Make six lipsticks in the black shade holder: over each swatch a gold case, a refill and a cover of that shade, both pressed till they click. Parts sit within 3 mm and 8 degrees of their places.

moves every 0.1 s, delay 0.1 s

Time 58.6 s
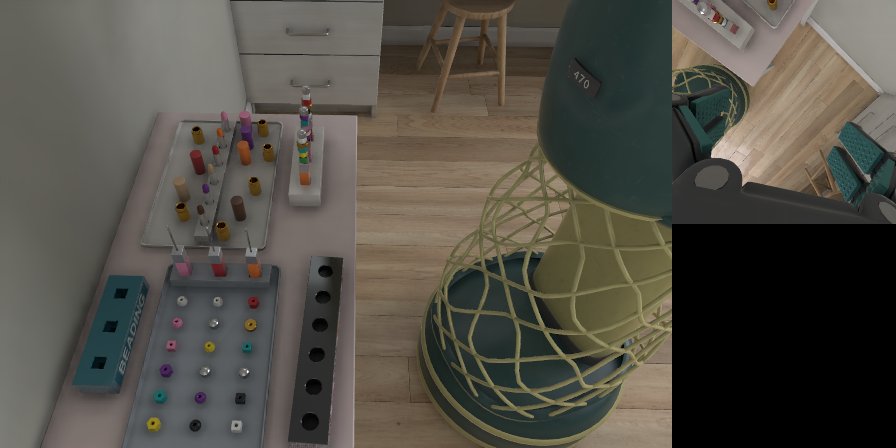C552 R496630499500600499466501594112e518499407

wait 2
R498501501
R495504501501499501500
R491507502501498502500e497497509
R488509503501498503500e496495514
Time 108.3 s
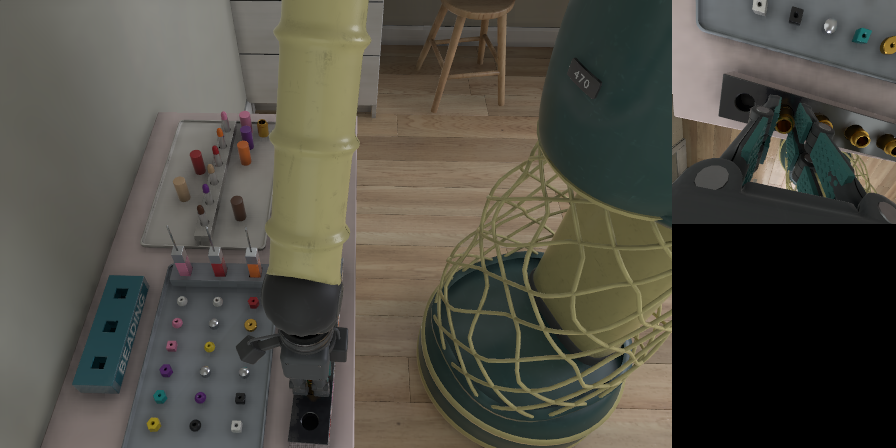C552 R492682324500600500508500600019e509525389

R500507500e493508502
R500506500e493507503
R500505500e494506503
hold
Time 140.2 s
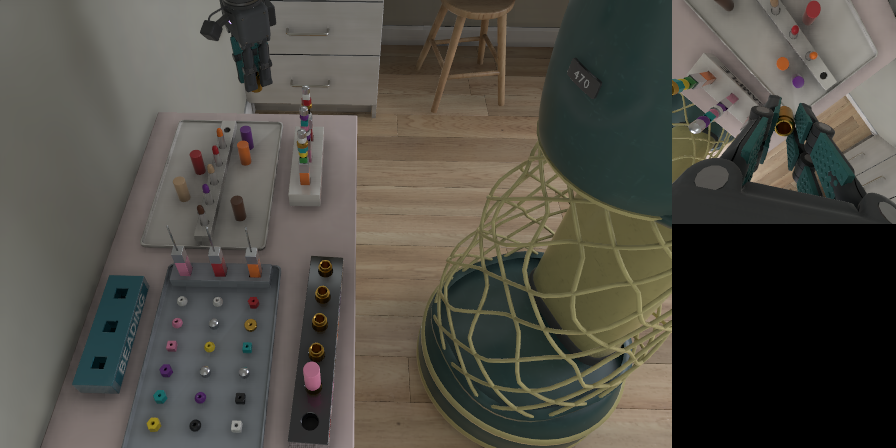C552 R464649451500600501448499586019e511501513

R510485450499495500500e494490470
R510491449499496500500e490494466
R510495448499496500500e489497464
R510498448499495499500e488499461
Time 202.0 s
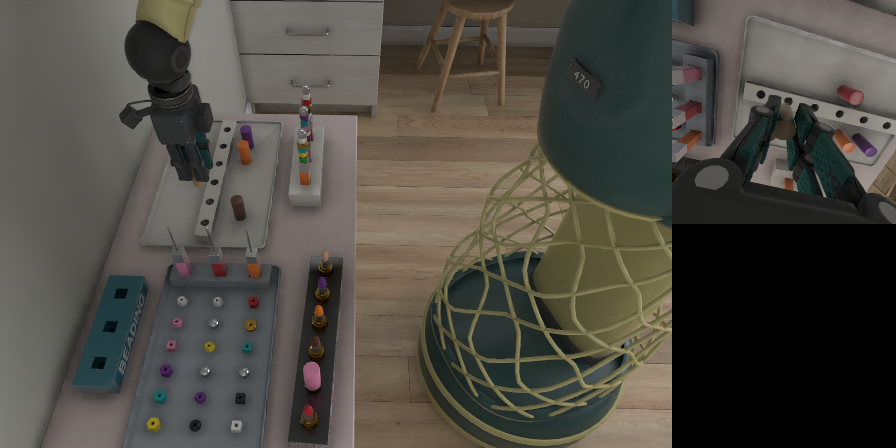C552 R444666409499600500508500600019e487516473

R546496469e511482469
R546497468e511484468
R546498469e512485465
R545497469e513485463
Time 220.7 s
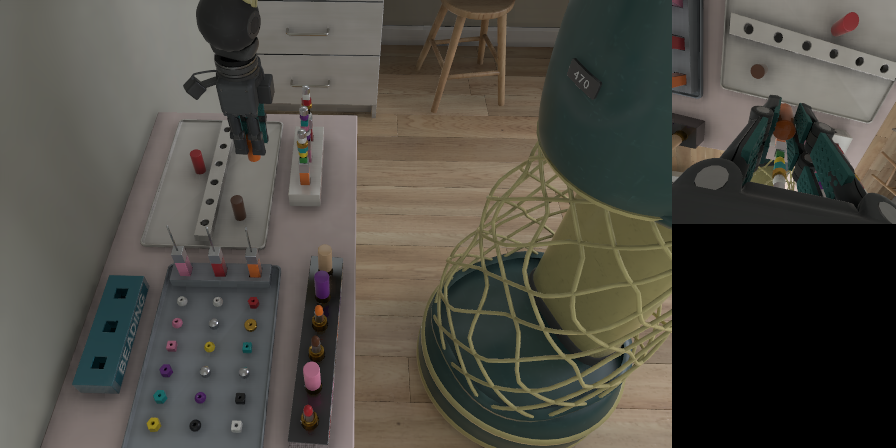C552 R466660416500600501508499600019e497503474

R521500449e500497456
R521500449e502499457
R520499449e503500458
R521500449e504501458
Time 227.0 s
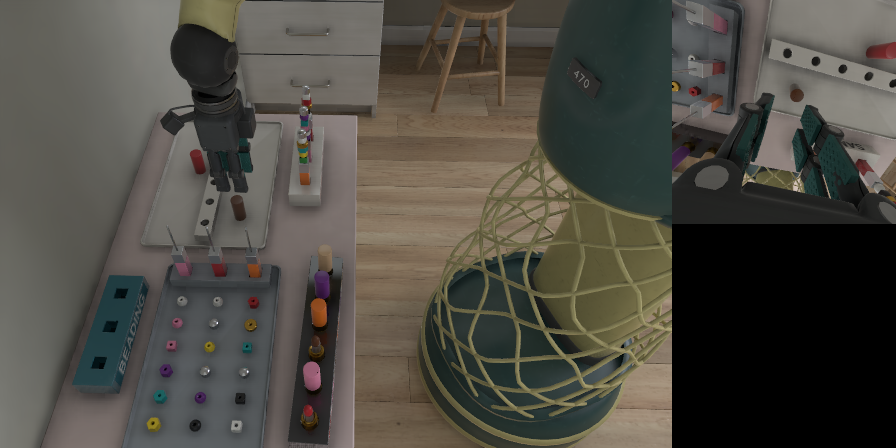C552 R457667407501600500508500600034e489513469

R494535509e487520488
R498526504e490515488
R500516501e494509491
R500506500e498503495
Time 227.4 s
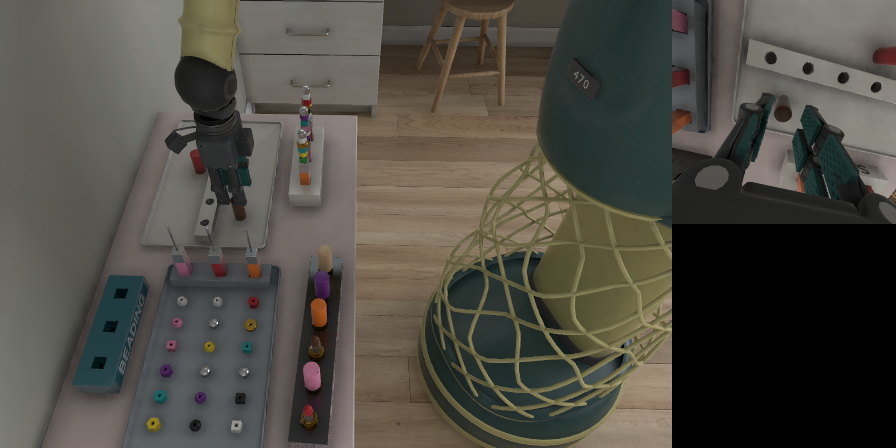C552 R455679410500600500508500600034e484520466

R501502500e500501498
hold
hold
hold
hold
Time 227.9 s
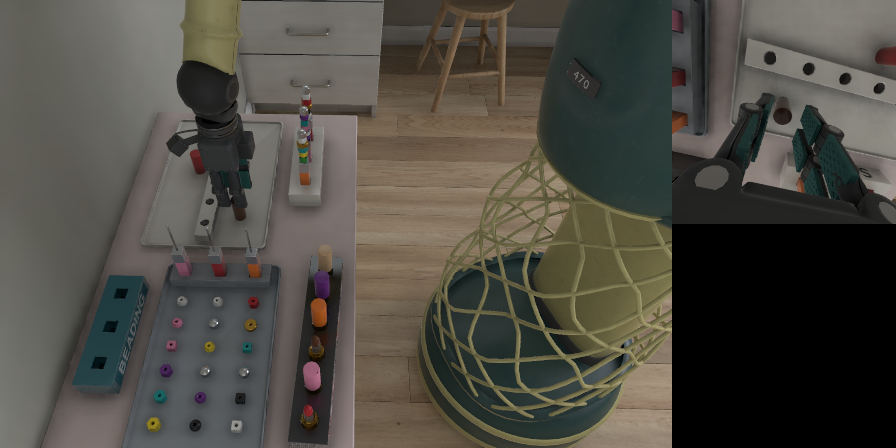C552 R455679410500600500508500600034e484520465

hold
R501499499
hold
R500500499
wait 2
R500504500
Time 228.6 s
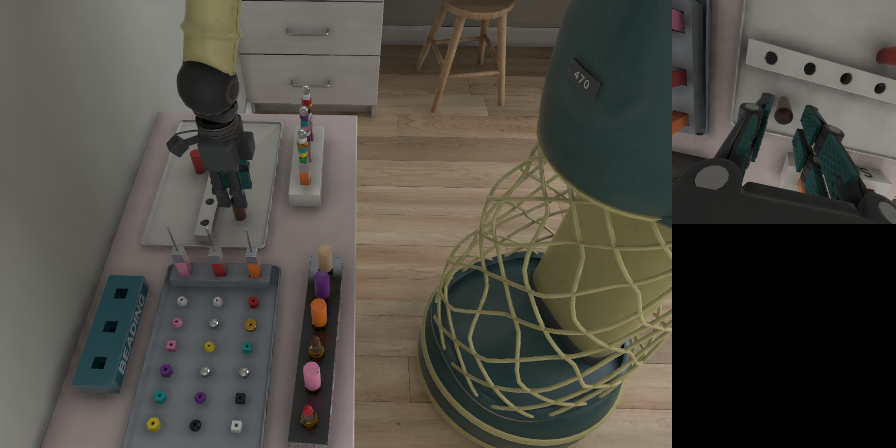C552 R455679409500600500508500600034e484520465

R501509500
R501513500
R500514500
R500512500
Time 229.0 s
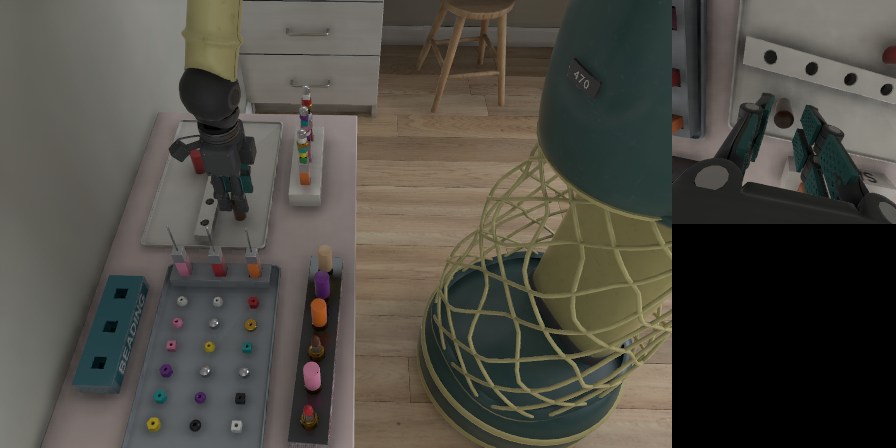C552 R455684409500600500508500600034e483523462

R500508500
R500504500
R501502500
hold
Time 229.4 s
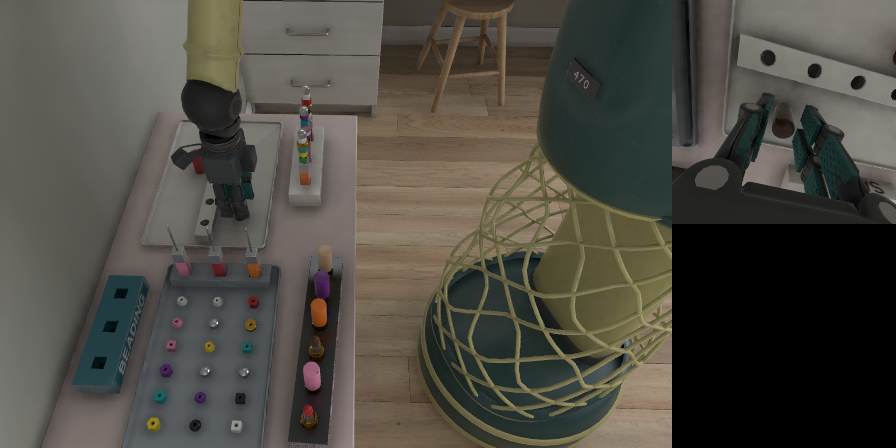C552 R455687409500600500508500600034e482525461

hold
R500499499500500500466
hold
R500500500
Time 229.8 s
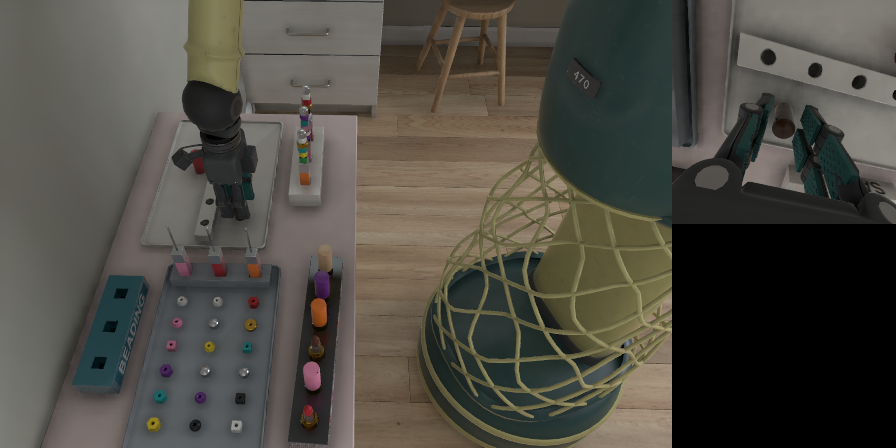C552 R455687409500600500508500600022e482525460

hold
R500499500
R500492500e502496506
R501483499e505490510
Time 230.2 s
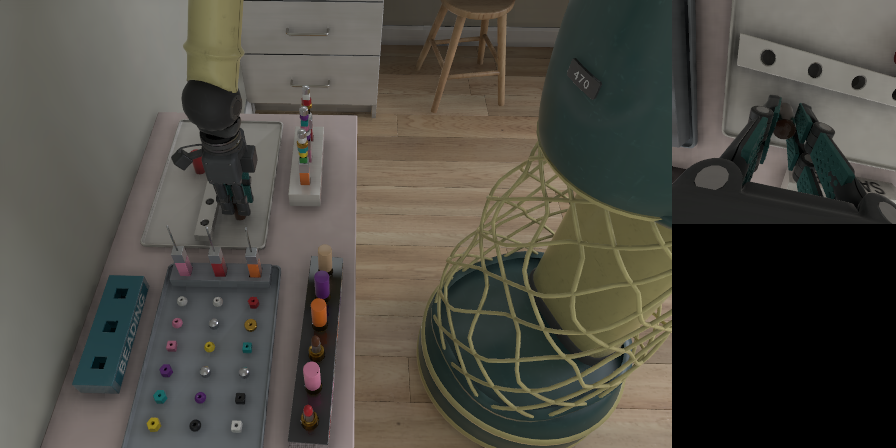C552 R455686409500600500508500600019e482524461

R501468499e511480516
R501456498e516473521
R503449493e519471521
R507450487e519472515
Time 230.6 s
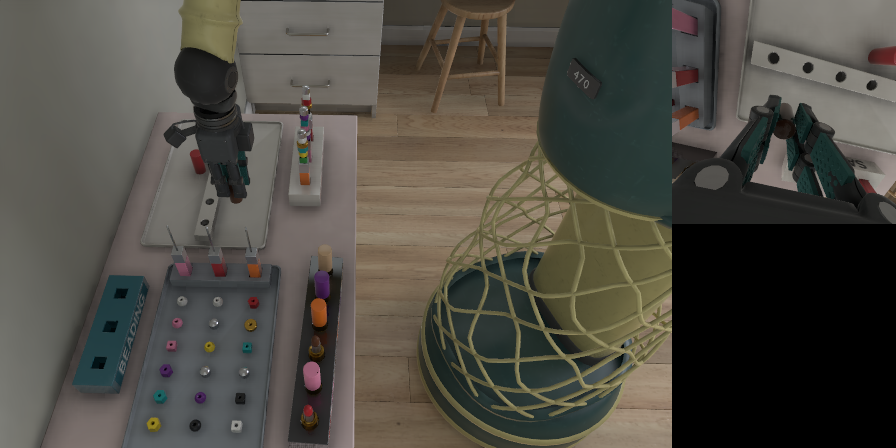C552 R456669408500600500508501600019e489513469

R510455479e518475505
R514461472e516479495
R518469465e513483485
R520476460e511486478
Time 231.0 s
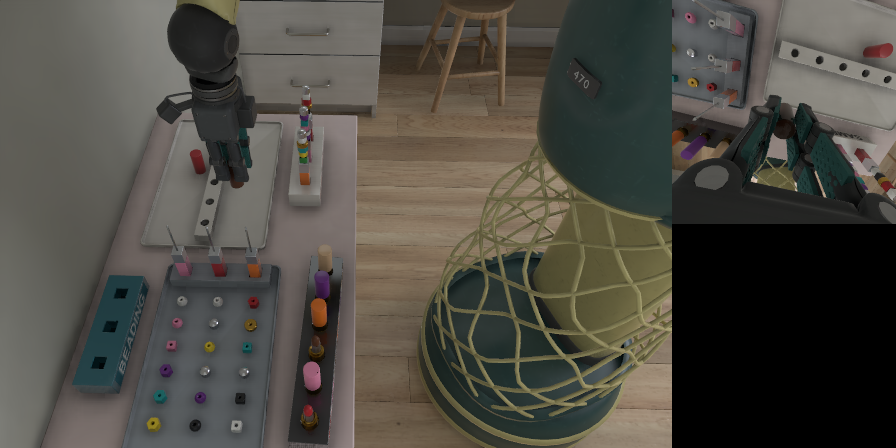C552 R462651397500600500508500600019e496503467

R522484456e509490471
R524489454e507493467
R525494452e506496463
R525497451e506499461
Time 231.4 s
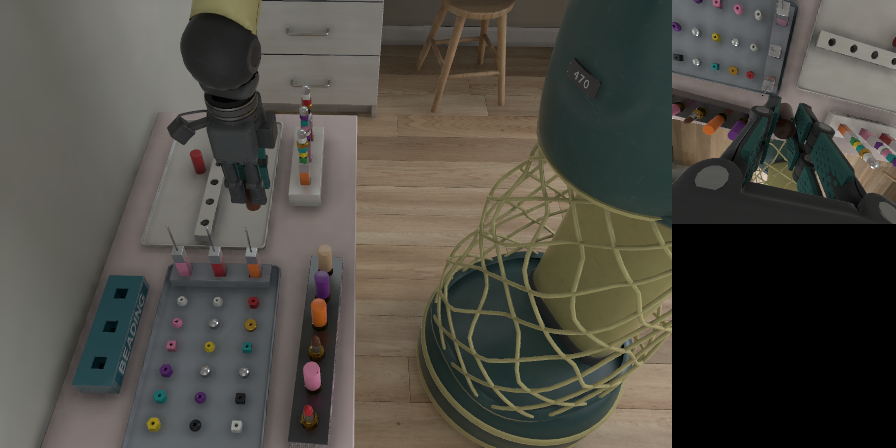C552 R472646377500600501508499600019e500499452

R525499451e507501461
R525500452e507502461
R525502452e507504460
R525505453e508506460
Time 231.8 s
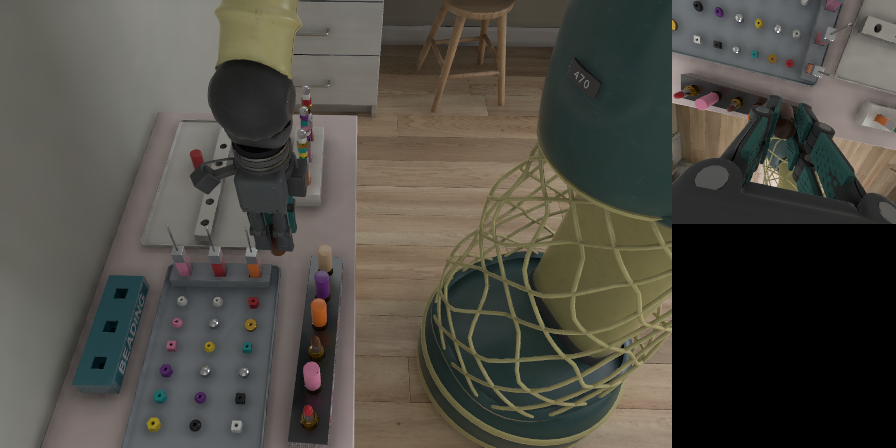C552 R483646356500600501508499600019e503500434

R523513455e507511458
R521521459e505516458
R515529470e501519463
R510532482e499520470
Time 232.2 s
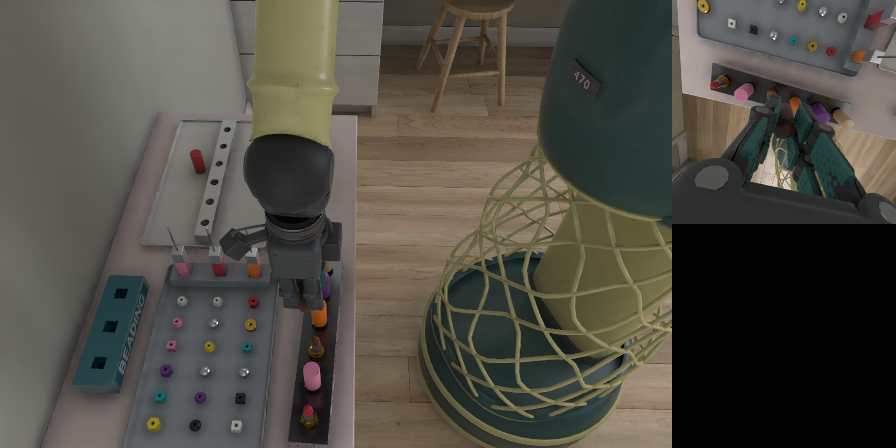C552 R492655339500600501508499600019e505507416

R505527492e498515481
R501517498e498510490
R500507500e499504496
Re500501499
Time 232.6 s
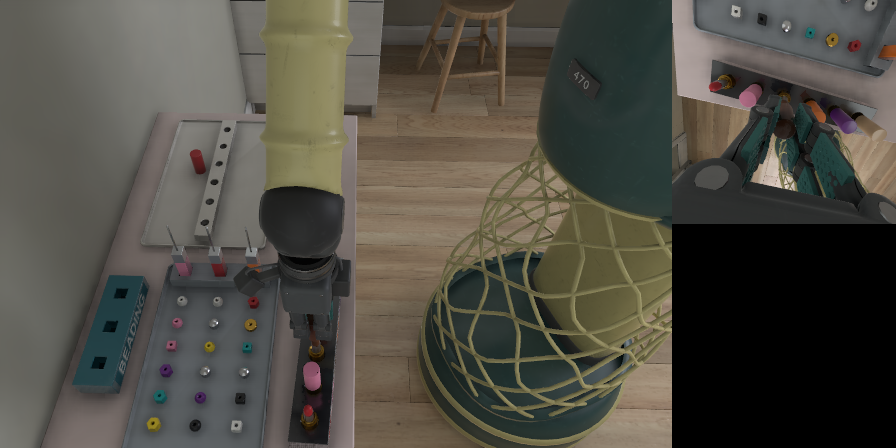C552 R493663336500600500508500600019e504512410

hold
R500500500
R500501500
R500504500
R500508500
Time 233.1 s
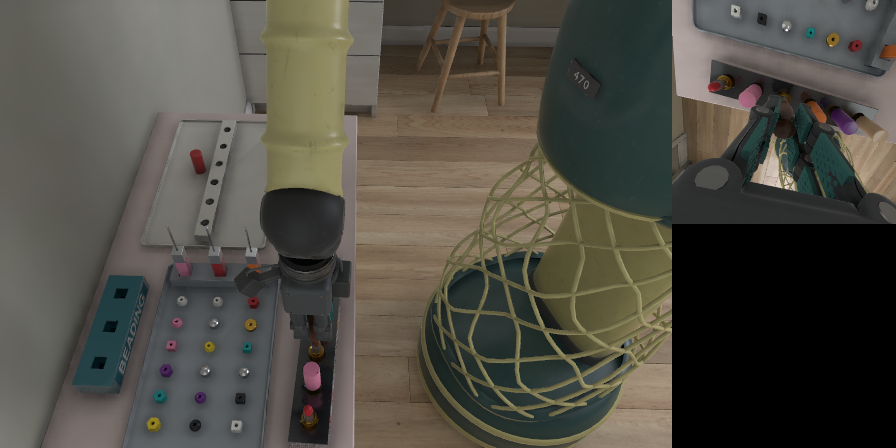C552 R493664336500600500508500600019e504512410

R500513500
R500516500
R501517500e497510491
R500516500e497510492
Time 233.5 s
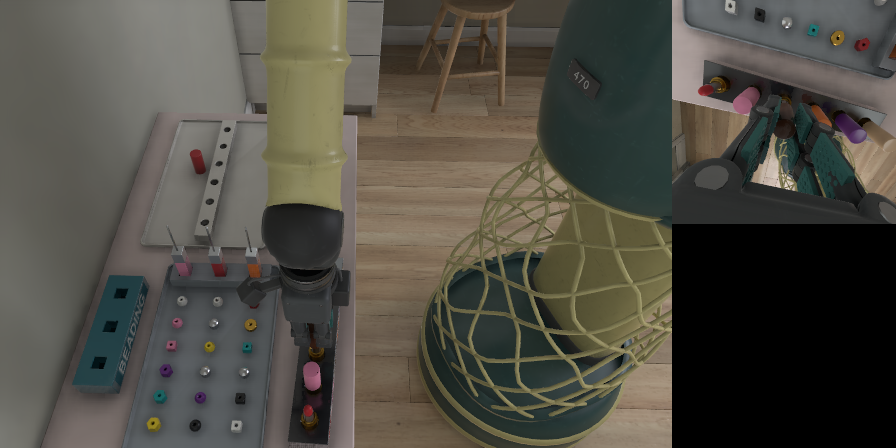C552 R493670336501600500508500600019e503516406

R500514500e498508493
R501512500e499507494
R501508500e499505496
R500506500e500504496
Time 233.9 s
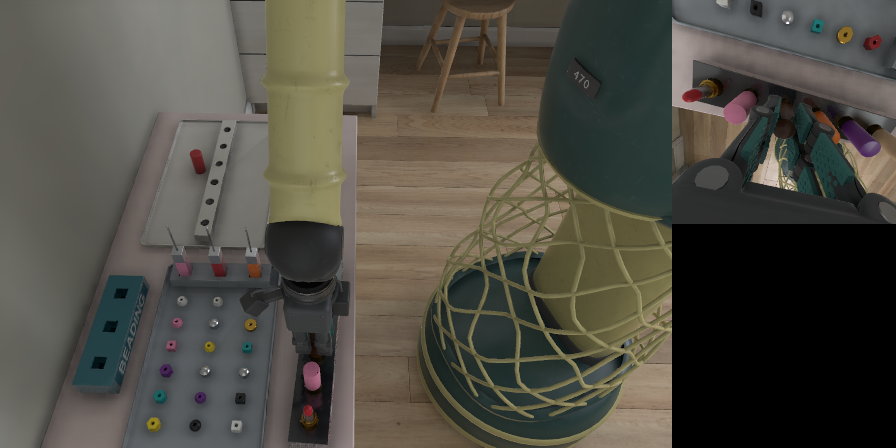C552 R493676336500600500508500600019e502519404

R500504500e500502497
R500503500e500502498
R500503500e500502499
Re499502499
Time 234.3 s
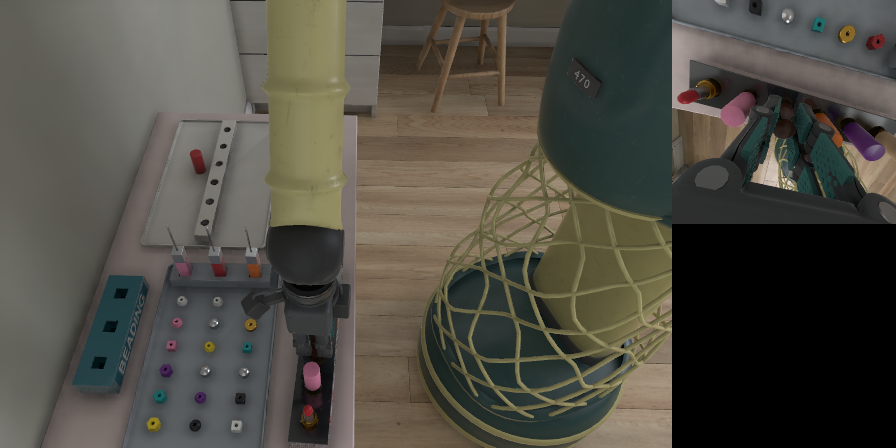C552 R493676336500600500508500600019e502520403

hold
hold
R500501500
R500500500500500501515
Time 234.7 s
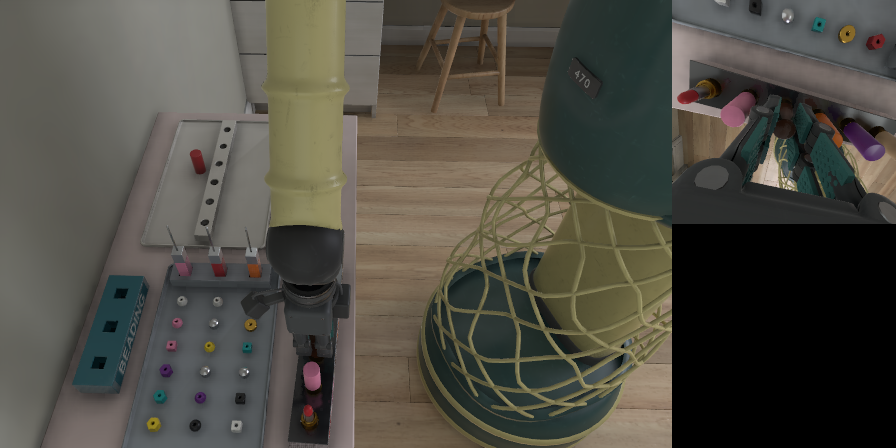C552 R493676336500600500508500600019e502520403

hold
R500499500500500500500
hold
R500499501
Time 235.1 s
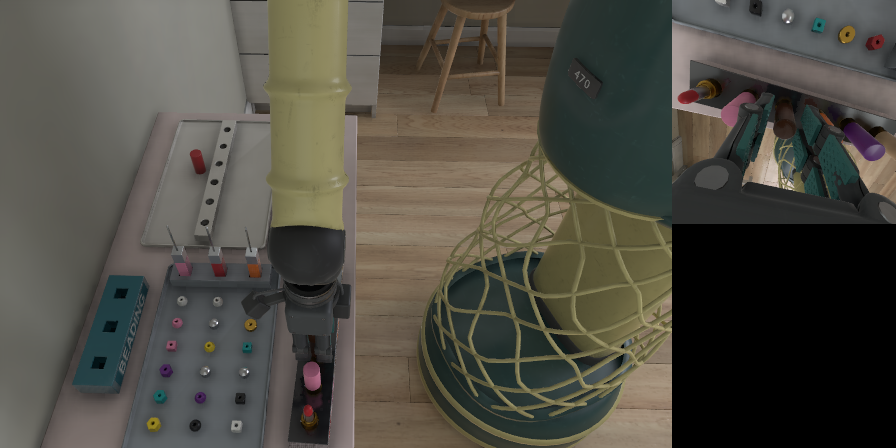C552 R493676336500600500508500600034e503519403

R501493500
R500484500
R498472504e501483519
R495463509e500478528
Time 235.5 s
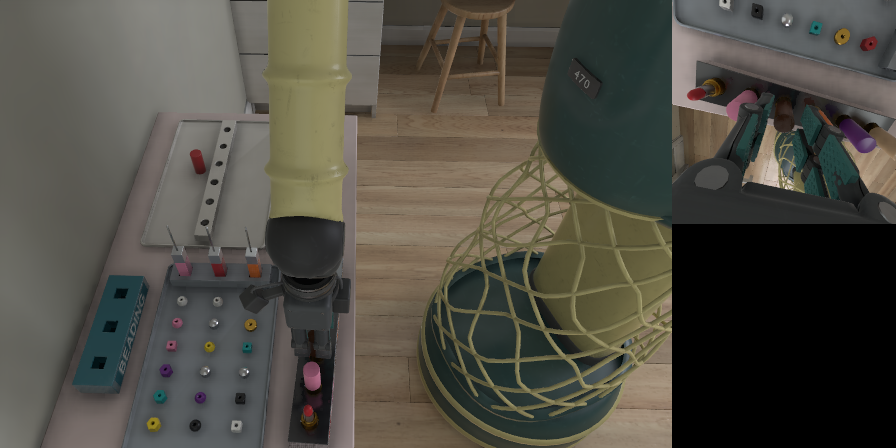C552 R493670337500600500508500600034e503515407

R488462519e498477536
R482468529
R478479537
R475488542e489491542
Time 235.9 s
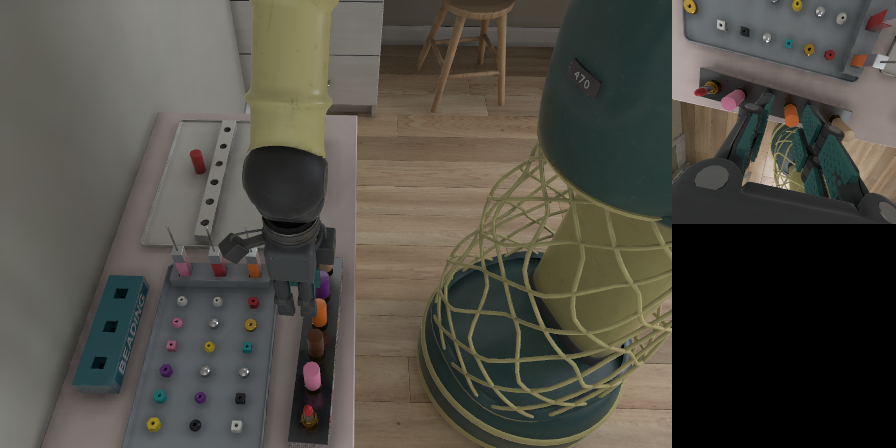C552 R486656349500600500508500600034e502506423

R473494544e487496542
R473498545e489498540
R474500545e490500538
R474500544
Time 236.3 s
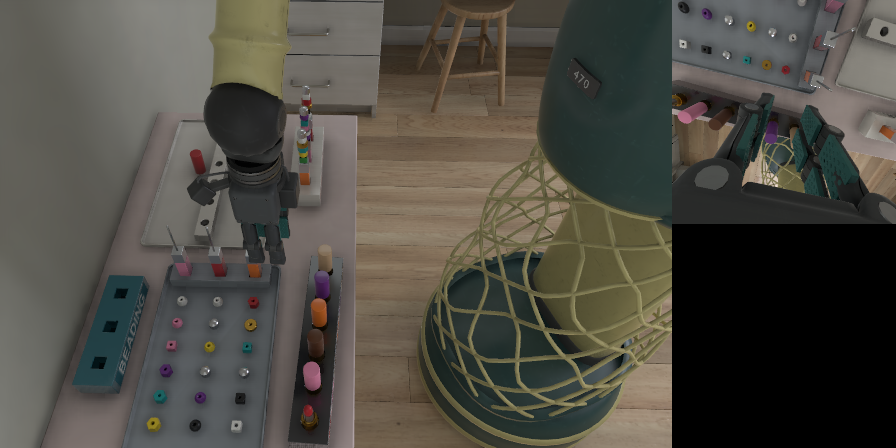C552 R474654368500600500508500600034e497505442

R474500544
R474500545e493502539
R474499544e493504541
R474500544
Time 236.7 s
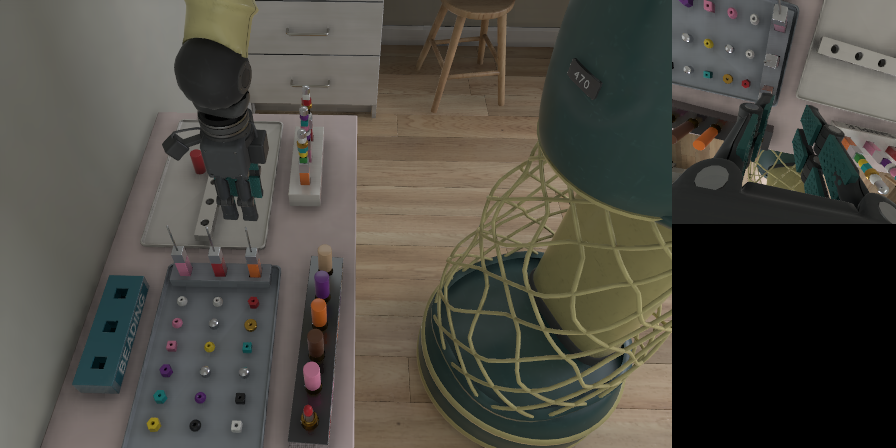C552 R463654388500600499508501600034e494506459

R473500545
R474500544e496506538
R474500544e497508539
R474501545e498509537
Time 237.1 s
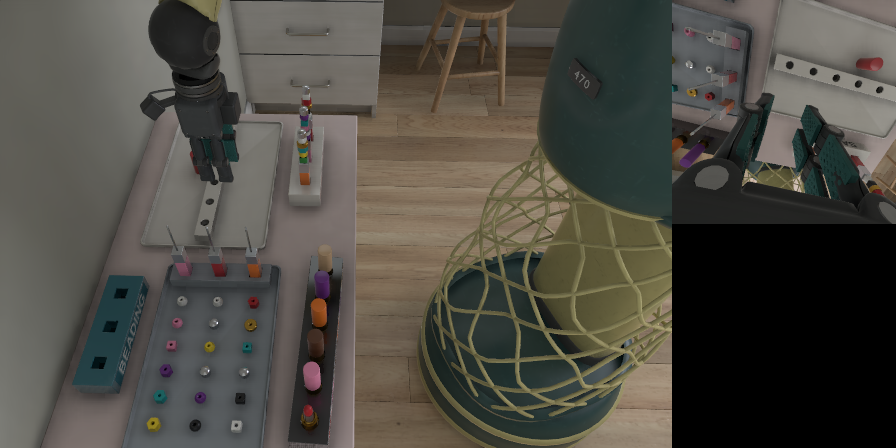C552 R451654407500600499508501600034e493508477

R474503544e498510535
R474506543e498512532
R475513541e496516528
R477520539
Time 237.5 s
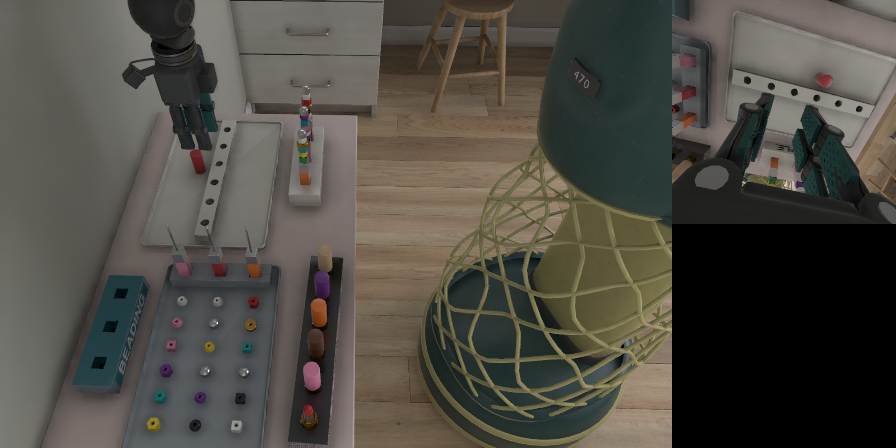C552 R439657426500600500508500600034e492514492

R481529533
R485534526
R490536517501500500500e486524502
R495534509
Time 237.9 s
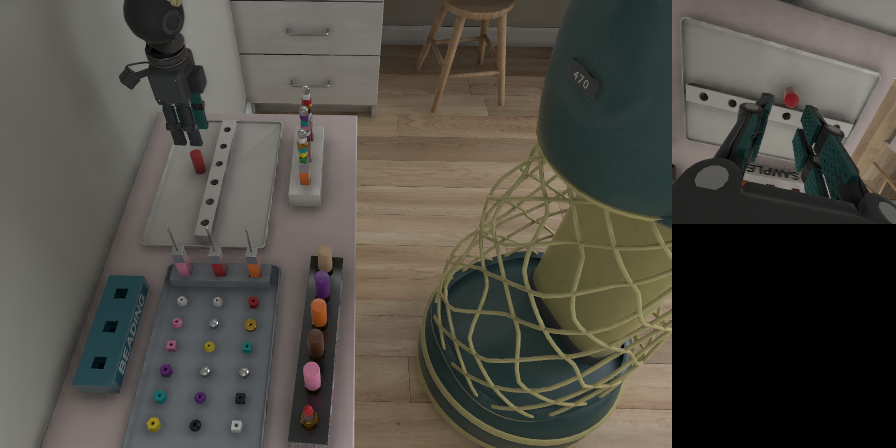C552 R432671438500600500508500600034e486524496

R498526504
R500515500
R501506499
hold
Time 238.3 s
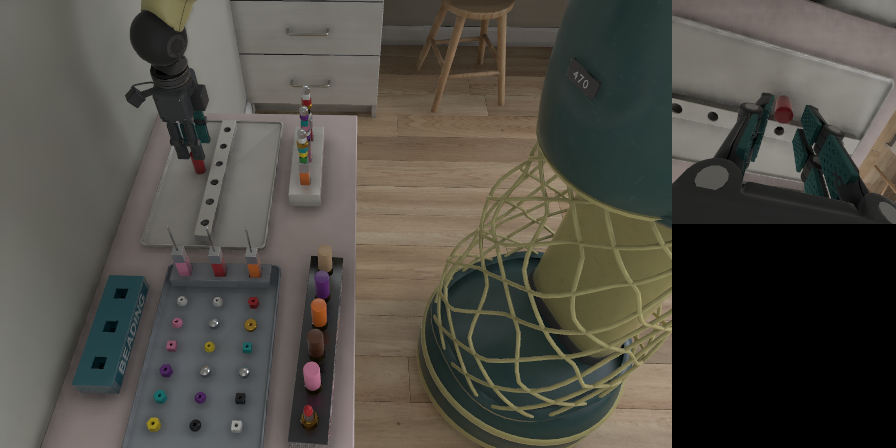C552 R432679439500600500508500600034e483529494

hold
hold
R500504500
R499508500
R499512500
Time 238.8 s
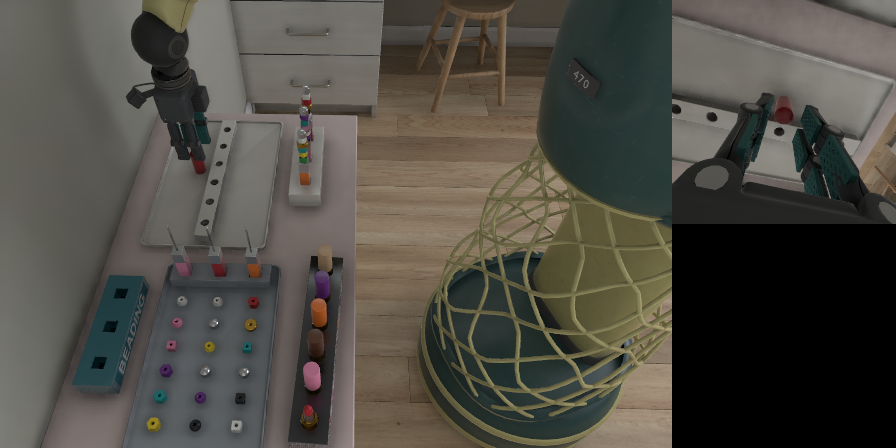C552 R432681439500600500508500600034e483530493

R500514500
R501512500e496508499
R501508499
R501505500
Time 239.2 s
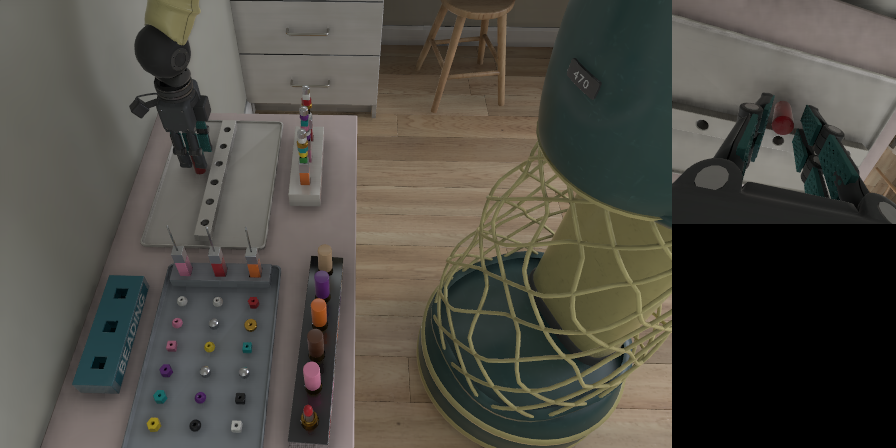C552 R431686439500600500508500600034e481533492

hold
hold
R500499499500500500466
hold
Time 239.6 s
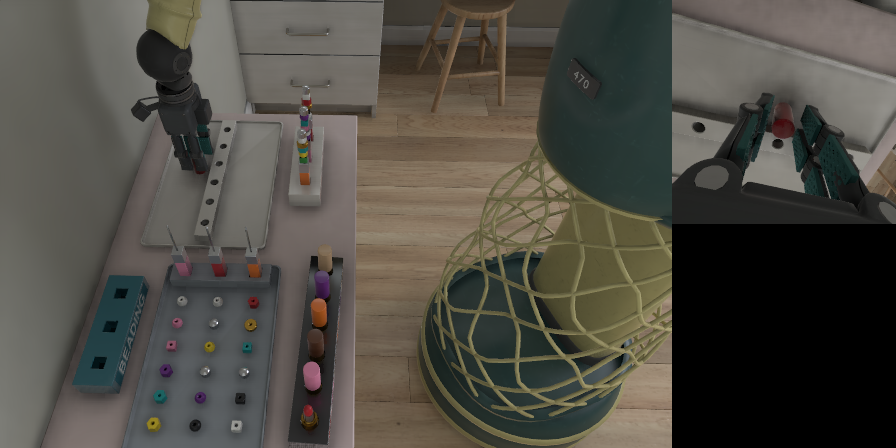C552 R431687439500600500508500600034e480534492

hold
hold
R501499500
R501492500
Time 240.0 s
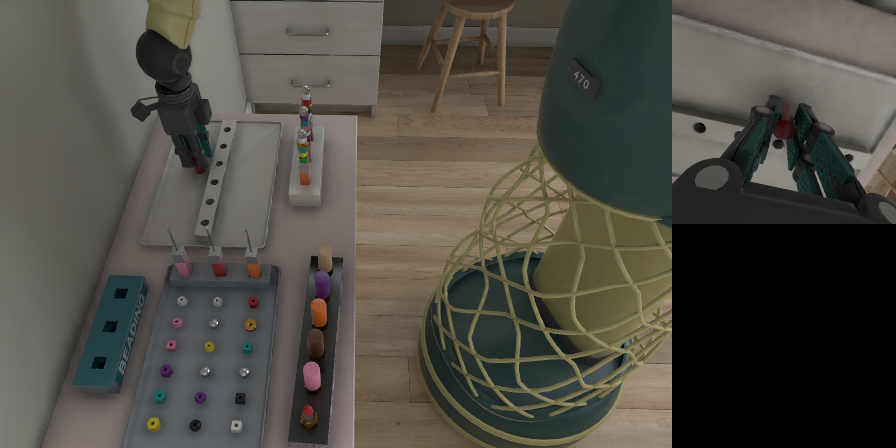C552 R431687439500600500508500600019e481534492

R500483500
R500469499
R501457497e516476514
R504450491e518473513
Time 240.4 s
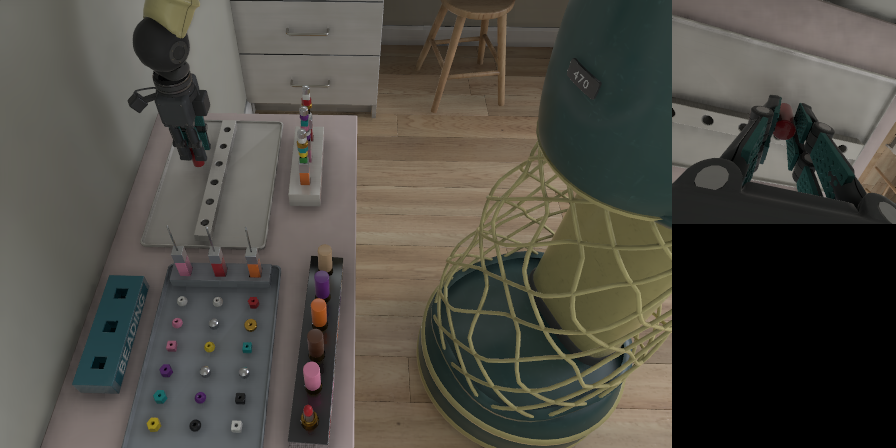C552 R431677439500600500508500600019e485526495

R507451486e518472506
R510454477e516473497
R514460469
R517468462
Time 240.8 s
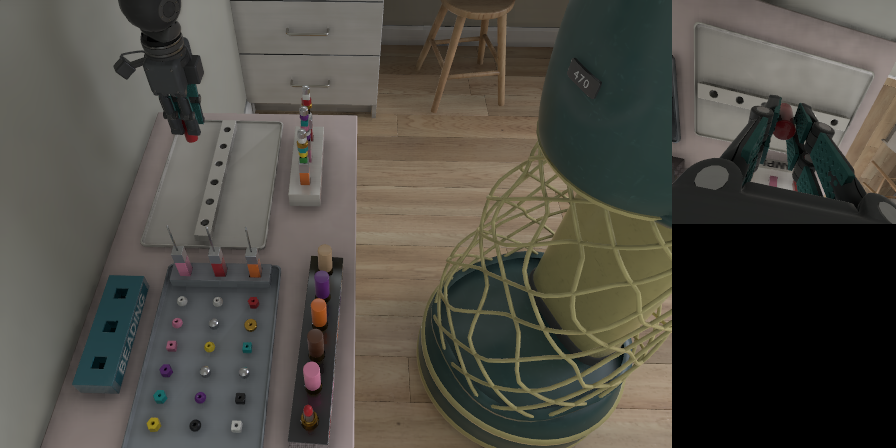C552 R435657432500600500508500600019e493514495

R520475457e506482476
R521483454e504486473
R521489453e502489468
R522495452e501492465
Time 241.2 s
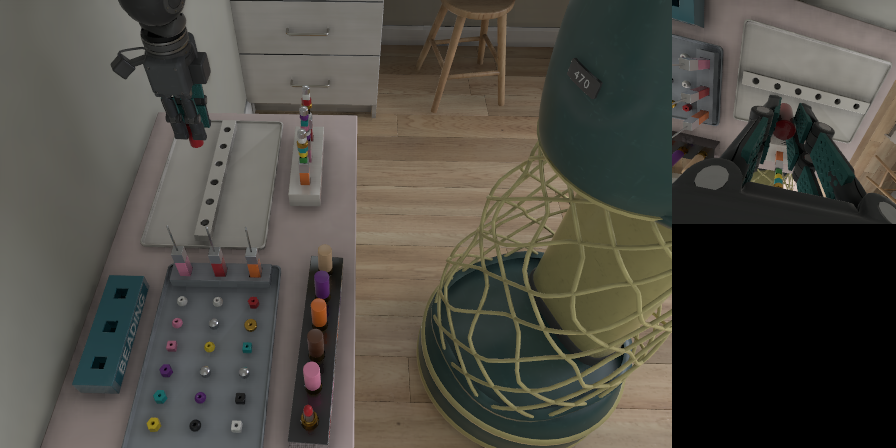C552 R444647413500600501508499600019e495507481

R523498451499500500500e500494463
R523499451e500496463
R523499451e501497462
R523499451e502498462
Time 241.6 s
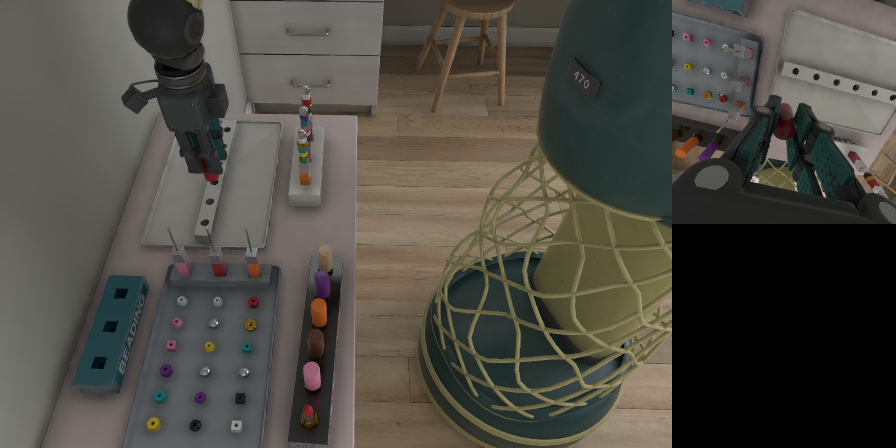C552 R454646392500600500508500600019e495504464

R522499452e503499461
R522500452e504500461
R523500452e504501462
R523500452e505502462
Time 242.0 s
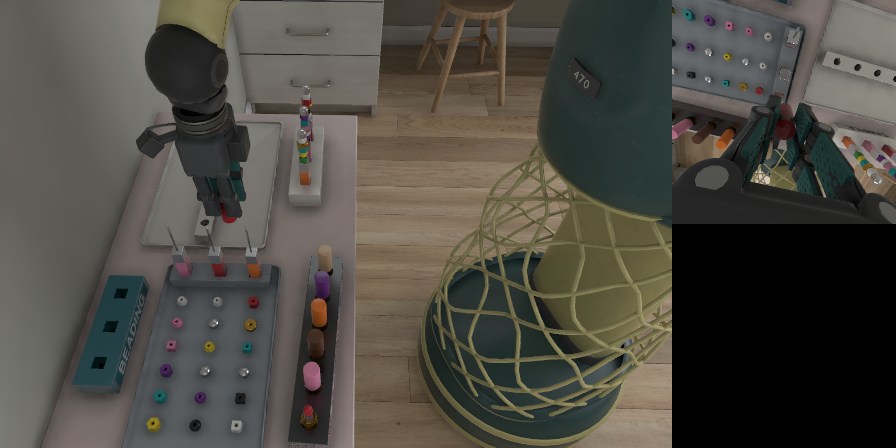C552 R463646371500600501508499600019e497504447

R522499451e507503462
R523500451e508504462
R522500452e508505463
R523500452e509506463
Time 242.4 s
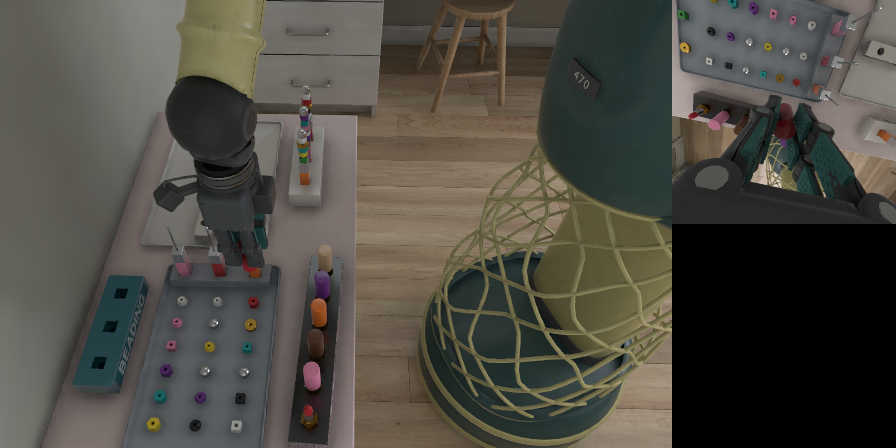C552 R473646350500600501508499600019e500506429

R523500452e509507464
R522501452e510508463
R522504452e510511463
R522513455e509516462
